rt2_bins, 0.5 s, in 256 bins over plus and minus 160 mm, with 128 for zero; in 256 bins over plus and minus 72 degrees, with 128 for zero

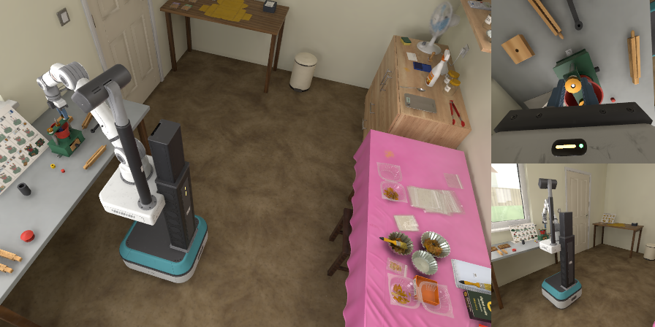R 606 -199 194, 0 0 -100, -94 34 0, 29. Base. Camera -667 831 1441, 12 -63 -77, -96 -27 7

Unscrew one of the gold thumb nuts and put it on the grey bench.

0 128 128 129 128 128 226 255 128 128 128
